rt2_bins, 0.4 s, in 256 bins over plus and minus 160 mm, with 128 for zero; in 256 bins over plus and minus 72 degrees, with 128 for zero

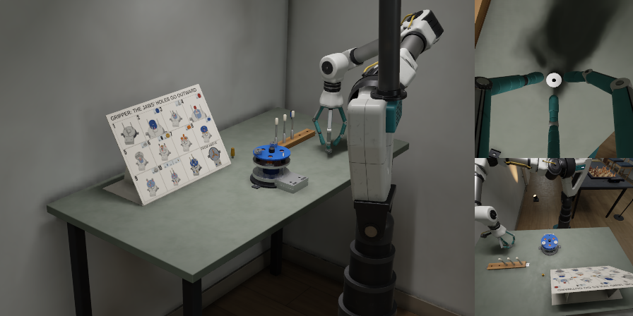R 268 -676 39, 0 0 -100, -94 35 0, 35, tips 0 -24 199, 20 11 199, -21 12 200. Base. Camera -204 1749 1043, 29 -87 -40, -95 -32 1

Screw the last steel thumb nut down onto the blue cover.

0 128 129 114 128 128 128 205 128 128 128 128 128 128 128 128 128 128 128 128
